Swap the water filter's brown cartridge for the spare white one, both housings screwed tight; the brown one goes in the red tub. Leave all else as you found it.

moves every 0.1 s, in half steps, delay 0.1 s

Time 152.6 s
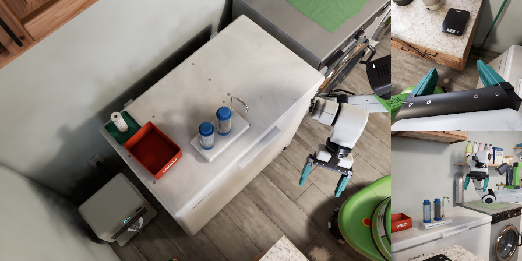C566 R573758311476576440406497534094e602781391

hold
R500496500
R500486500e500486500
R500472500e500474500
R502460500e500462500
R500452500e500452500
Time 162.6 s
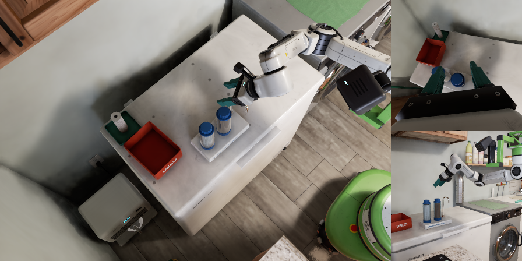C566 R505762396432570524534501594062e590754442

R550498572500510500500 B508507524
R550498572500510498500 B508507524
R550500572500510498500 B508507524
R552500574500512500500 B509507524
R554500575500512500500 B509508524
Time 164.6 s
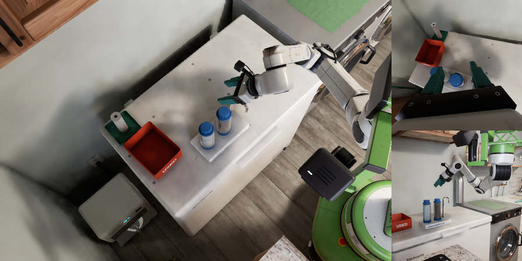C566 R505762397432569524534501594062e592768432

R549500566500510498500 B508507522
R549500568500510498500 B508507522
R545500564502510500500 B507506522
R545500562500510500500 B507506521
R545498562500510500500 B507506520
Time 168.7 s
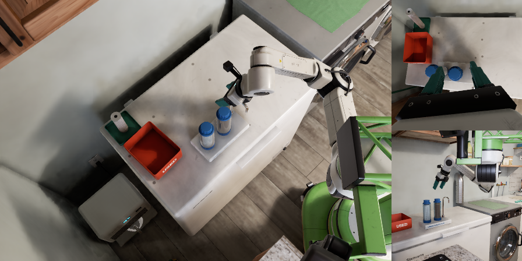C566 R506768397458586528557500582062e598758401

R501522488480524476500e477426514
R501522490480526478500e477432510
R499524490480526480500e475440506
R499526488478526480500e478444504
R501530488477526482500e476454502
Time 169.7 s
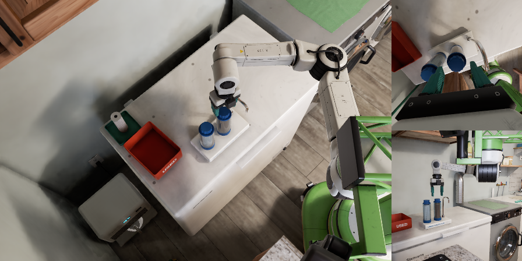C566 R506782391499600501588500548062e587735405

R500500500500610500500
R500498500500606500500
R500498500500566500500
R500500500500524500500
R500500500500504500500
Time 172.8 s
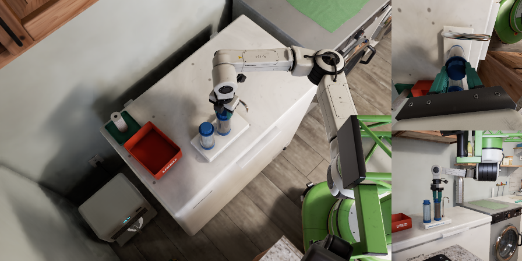C566 R506791391500600500584500445041e587741404

R502500500500454500500
R502500500500408500500
R502500498500386500500
R502500498500382500500
R502500498500382500500
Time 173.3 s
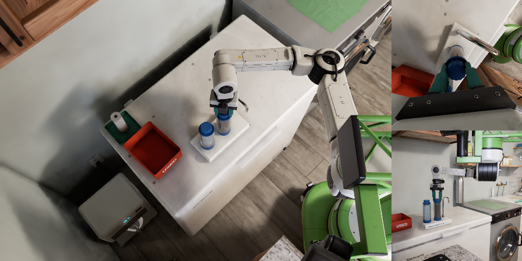C566 R506791391500600500600500494041e587739405

R502500500500384500500
R502500500500384500500e502500500
R502498498500384500500
R502498498500384500500
R502498498500386500500
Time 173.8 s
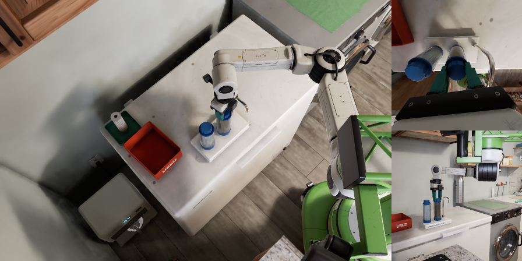C566 R506791391500600500554500584041e587738405

R502498498500386500500
R502498498500384500500
R502498498500384500500
R502498498500384500500e502498500
R502498498500384500500
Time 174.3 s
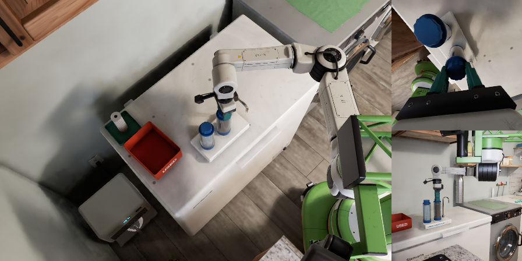C566 R506791391500600500455500589041e587736405

R502498498500384500500
R502498498500384500500
R502498498500384500500
R502498498500384500500e502500500
R502498498500384500500
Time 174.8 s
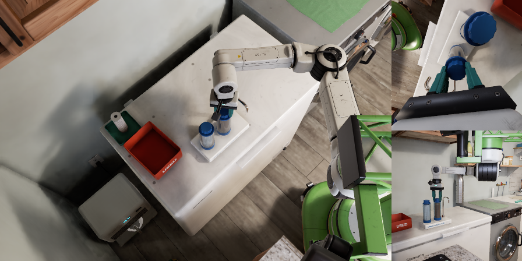C566 R506790391500600500400500506041e587735405

R502498498500384500500
R502498498500384500500
R502498498500384500500
R502498498500392500500
R502498498500432500500
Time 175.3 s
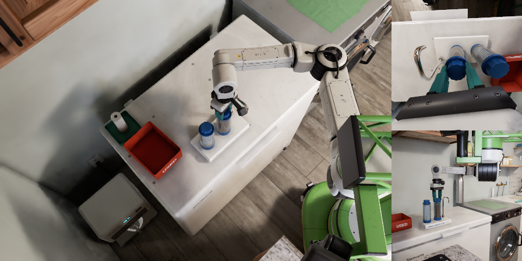C566 R506790391500600500437500423041e587734405

R502498498500474500500
R502498498500494500500
hold
hold
R502498498500500500513
hold
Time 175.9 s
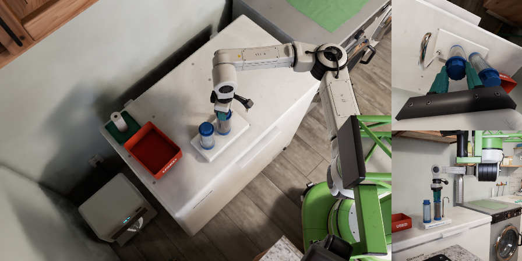C566 R506790391500600500473500404041e587734405

hold
hold
hold
hold
R500500500500524500500e500506500
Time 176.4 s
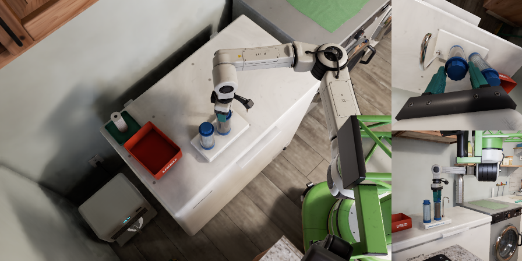C566 R506790391500600500473500404054e587734405

R500500500500568500500
R500500500500602500500
R500498500500612500500e500504500
R500500500500614500500
R500500500500614500500
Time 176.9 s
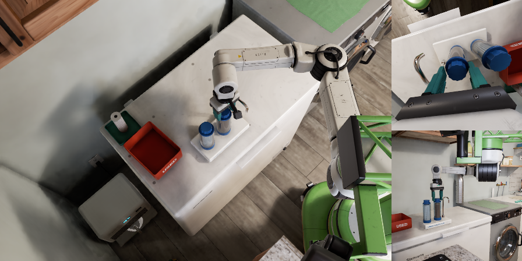C566 R506790391500600500421500439054e587735405

R500500500500614500500
R500500500500614500500e502504500
R500500500500614500500
R500498500500614500500
R500500500500614500500e502506500
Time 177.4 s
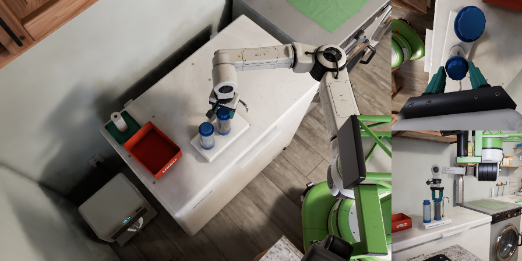C566 R506790391500600500407500538054e587735405

R500500500500614500500
R502500498500614500500
R502498498500614500500
R500498500502614500500e502508500
R500500500502614500500
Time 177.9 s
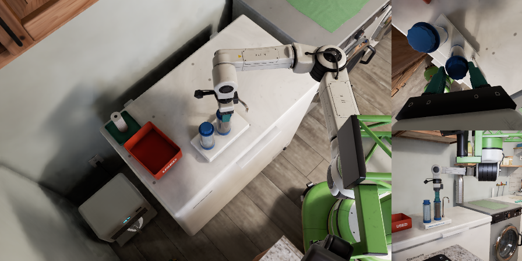C566 R506790391500600500497500600054e587736405

R500500500500614500500
R500500500500614500500
R500500500500614500500
R500500500500612500500
R500500500500588500500
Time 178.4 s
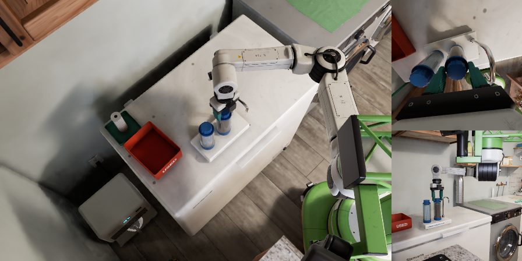C566 R506790391500600500585500553054e587737405

R500500500500544500500
R500498500500512500500
hold
R500500500500500500460
R500500500500500500460
R500500500500500500460
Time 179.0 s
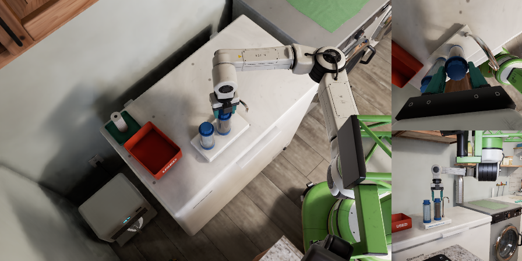C566 R506790391500600500597500526054e587738405

hold
R500500498500500500460
R502500500500500500490
R502498500500474500490e502504500
R502498500500430500490
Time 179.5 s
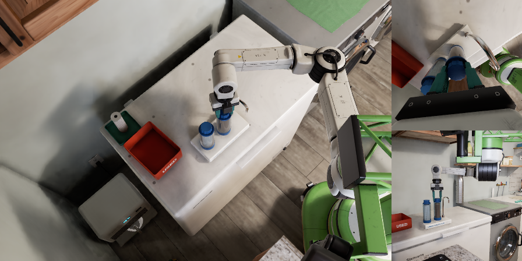C566 R506790391500600500597500525040e587738405

R502498498500398500500
R502498498500388500500
R502498500500386500500
R502498500500384500500
R502498500500384500500
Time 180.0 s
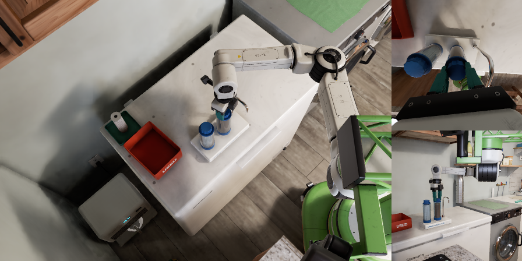C566 R506790391500600500545500589040e587737405

R502498498500386500500e504500500
R502498498500386500500
R502498498500386500500
R502498498500386500500
R502498498500386500500
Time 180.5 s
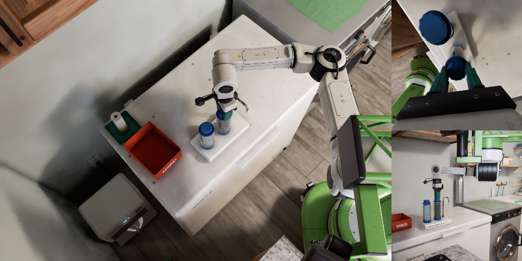C566 R506790391500600500454500589040e587736405

R502498498500386500500
R502498498500386500500e502500500
R502498498500384500500
R502498498500384500500
R502498498500386500500
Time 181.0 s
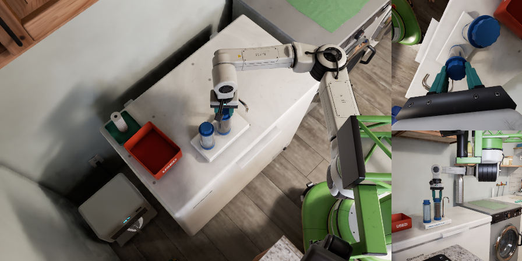C566 R506790391500600500400500495040e587735405

R502498498500386500500
R502498498500386500500
R502496498500386500500
R502498498500410500500
R502498498500454500500
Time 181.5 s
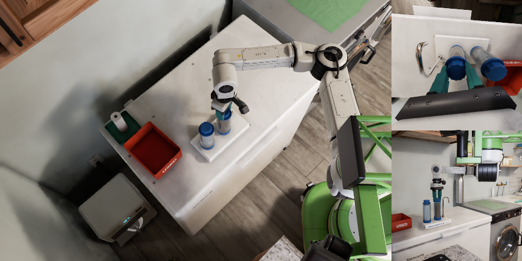C566 R506790391500600500454500411040e587734405

hold
hold
hold
R502498498500500500513
hold
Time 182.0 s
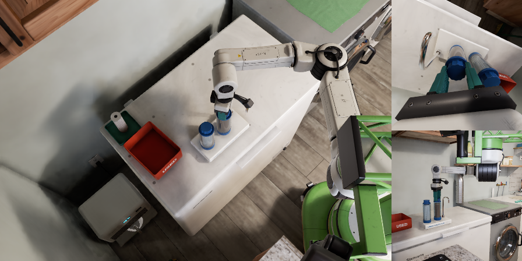C566 R506790391500600500473500404040e587734405

hold
hold
hold
hold
R500498500500524500500
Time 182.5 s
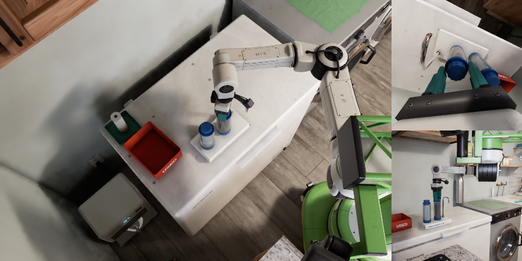C566 R506790391500600500473500404053e587734405

R500498500500568500500
R500500500500598500500
R500500500500608500500
R500500500500610500500
R500500500500610500500
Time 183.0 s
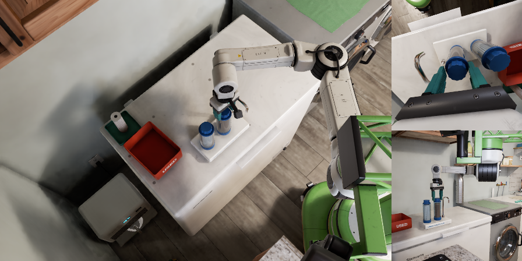C566 R506790391500600500417500445053e587733405

R500500500500610500500
R500500500500610500500
R502500500500610500500
R502498500500610500500
R500498500500610502500
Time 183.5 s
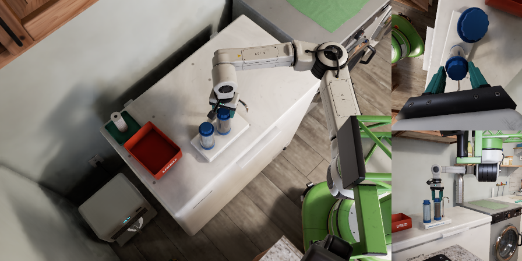C566 R506790391500600500409500541053e587732405

R500500500500610502500
R500500500500610500500
R500498500500610500500
R500498498500608500500
R500500498500608500500
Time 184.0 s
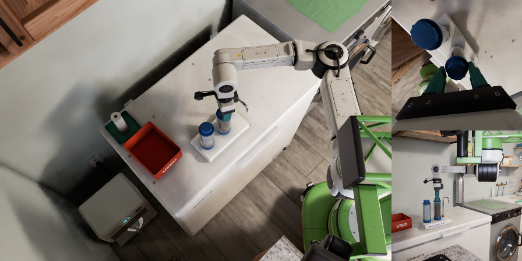C566 R506790391500600500486500599053e587731405

R500500500500610500500
R500500500500610500500
R500500500500610500500
R500500500500610500500
R500500500500610500500
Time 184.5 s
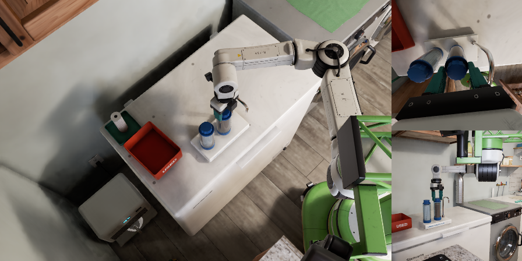C566 R506790391500600500576500565053e587730405

R500498500500610500500
R500498500500610500500
R500500500500610500500
R502500500500610500500
R502500500500610500500
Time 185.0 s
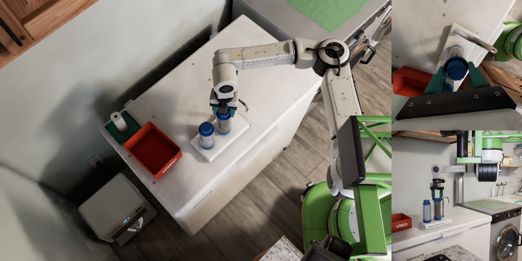C566 R506790391500600500595500470053e587728405

R500500500500586500500
R500500498500542500500
R500498498
R500498500
R500498500500500500460
R500500500500500500460
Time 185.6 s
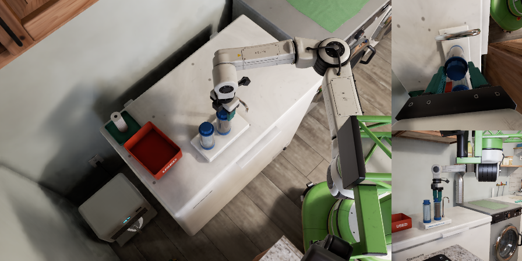C566 R506790391500600500570500429053e587727405

R500500500500500500460
hold
R500498500500500500460
R502498498500500500490
R502498498500474500490
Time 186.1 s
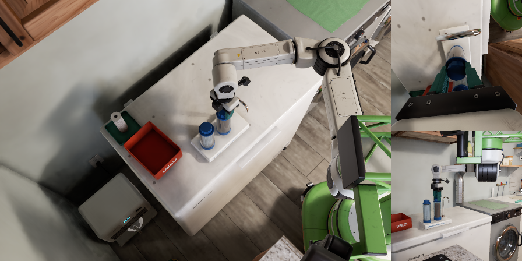C566 R506790391500600500570500428041e587727405

R502498498500430500490
R502498498500398500500
R502498498500386498500
R502498498500384498500
R502498498500384498500
